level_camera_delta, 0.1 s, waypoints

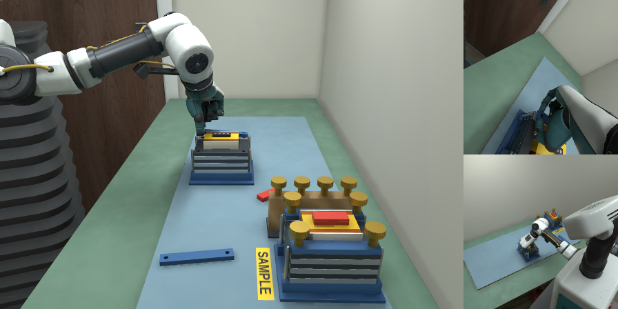R -70 307 791, 9 100 -4, 5 3 100, 6, tips 17 32 107, 19 60 109, 6 45 63, -10 43 56, -22 42 51. Base. Camera 398, -1 41 91, 100 1 0

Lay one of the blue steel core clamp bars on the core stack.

R500509500502513500494t502520488i503479485m500500500r500500500l501499501 B500501499
